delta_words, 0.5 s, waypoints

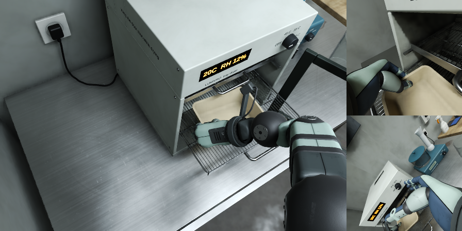R 399 373 380, -99 -2 12, 10 41 90, 81, tips 13 -10 103, 18 89 104, 3 90 105, -11 90 102. L 110 606 352, -4 79 61, 94 -17 28, 0, tips 13 -31 105, 18 -43 106, 3 -43 104, -11 -40 102. Camera 787, 5 85 53, 100 -6 0

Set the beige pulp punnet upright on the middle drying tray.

R right 1 near 1 tipaway 0 L left 2 down 13 away 2 tipaway 0t501488496i499508497m500500500r501503499
